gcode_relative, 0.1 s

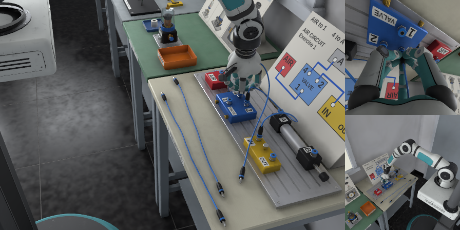R 700 100 83, 14 19 -97, 43 87 23, 12, tips 0 -15 143, 13 -5 143, 10 10 143, -8 11 143, -13 -4 143. Base. Camera 206 -770 771, 22 74 -64, 96 -29 0

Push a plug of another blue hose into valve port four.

G91 G1 X0.0 Y0.0 Z0.0 A0.0 B0.0 C0.0 S38.5
M100 (index) 1.0 -0.2 0.6
M100 (ring) -1.7 1.7 0.6
M100 (little) -1.2 -0.4 0.1
